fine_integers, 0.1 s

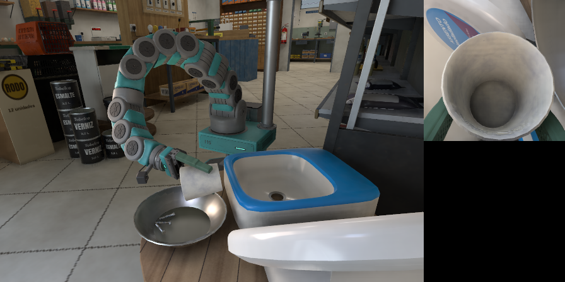R 556 213 471, 5 99 -12, -36 -10 -93, 72. Camera 983 490 775, -79 -49 -37, -52 86 -3
55573,21306,47125,-16622,3415,2326,7166

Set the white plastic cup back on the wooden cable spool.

54734,20594,47084,-17282,1891,1650,6854
